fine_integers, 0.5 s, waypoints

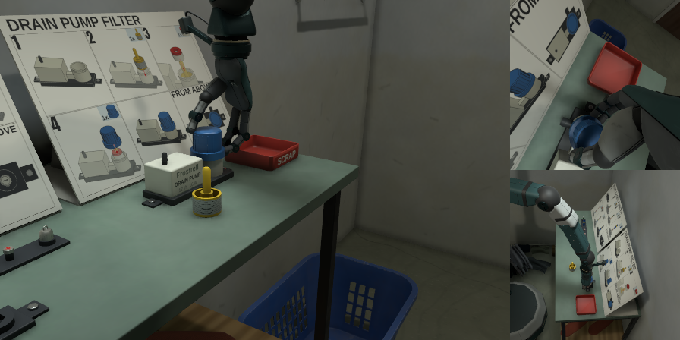R 597 -11 894, 3 60 -80, -4 -80 -60, 59, tips 20 11 125, 21 84 125, 4 84 125. Base. Camera -42 487 1122, 68 -65 -33, -68 -73 2
59728,-1114,89359,-24949,614,-202,5854,2022,1056,12466,2083,8402,12546,390,8419,12493,0,0,0

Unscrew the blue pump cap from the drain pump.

60094,-516,89250,-22580,-11699,3831,4124,1077,2774,12236,2074,7400,12499,513,7762,12387,6,0,4
